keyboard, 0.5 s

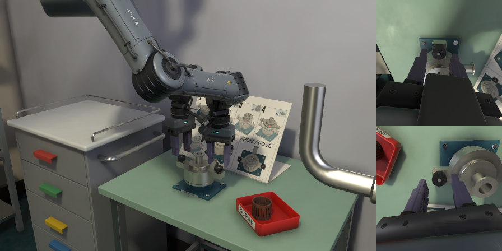R 92 471 1024, 0 100 0, -90 0 43, 44. L -31 469 1114, 0 100 0, 73 0 69, 44. Base. Camera 593, 0 32 95, 100 1 0

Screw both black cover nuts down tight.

R> a1 r40 s20 L> a5 r39 w19 q29
